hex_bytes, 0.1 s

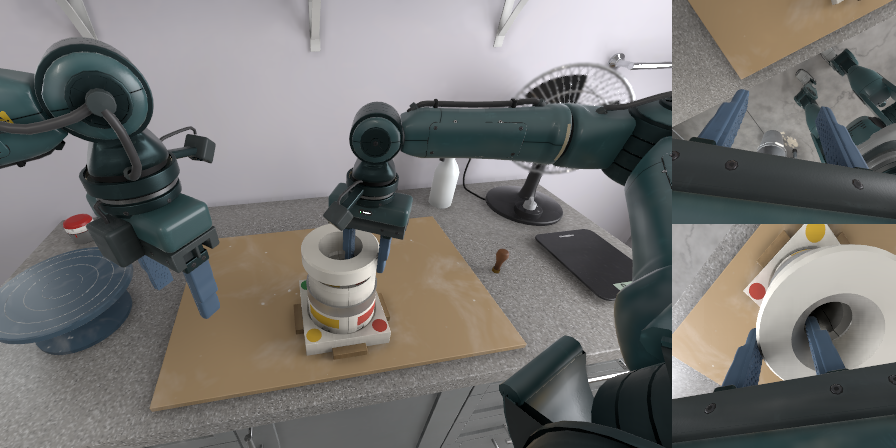R 47 342 366, -1 100 -2, -94 0 35, 42. L -169 262 231, 0 100 0, 86 0 -50, 69. Base. Camera 517, 0 59 80, 100 0 0

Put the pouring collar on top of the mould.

7FA7EF831800800800B568008008008008008005FB800800800
